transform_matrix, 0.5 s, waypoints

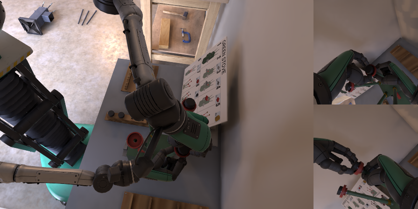R 607 157 345, 12 99 5, 97 -11 -19, 0, tips 17 42 123, 24 54 127, 4 45 122, -10 43 56, -22 42 51. L 614 143 403, -14 9 -99, -94 -32 10, 33, tips 15 -23 125, 24 -71 125, 6 -71 125, -10 -40 66, -22 -40 58. Base. Camera 633 -29 883, -26 42 -87, 84 55 2
right matrix: 0.187 0.975 0.120 0.607 -0.076 -0.108 0.991 0.157 0.979 -0.194 0.054 0.345; gripper: 0.000; thumb: 0.017 0.042 0.123; index: 0.024 0.054 0.127; middle: 0.004 0.045 0.122; ring: -0.010 0.043 0.056; little: -0.022 0.042 0.051
left matrix: 0.307 -0.942 -0.139 0.614 -0.943 -0.321 0.093 0.143 -0.132 0.102 -0.986 0.403; gripper: 0.033; thumb: 0.015 -0.023 0.125; index: 0.024 -0.071 0.125; middle: 0.006 -0.071 0.125; ring: -0.010 -0.040 0.066; little: -0.022 -0.040 0.058
base: 0.000 0.000 0.000

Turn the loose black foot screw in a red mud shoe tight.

right matrix: 0.189 0.973 0.135 0.608 -0.075 -0.123 0.990 0.144 0.979 -0.197 0.050 0.340; gripper: 0.006; thumb: 0.016 0.033 0.123; index: 0.024 0.063 0.125; middle: 0.006 0.057 0.123; ring: -0.010 0.041 0.057
left matrix: 0.307 -0.942 -0.137 0.615 -0.942 -0.321 0.097 0.137 -0.135 0.099 -0.986 0.418; gripper: 0.034; thumb: 0.015 -0.023 0.124; index: 0.024 -0.070 0.125; little: -0.022 -0.039 0.059
base: 0.000 0.000 -0.001
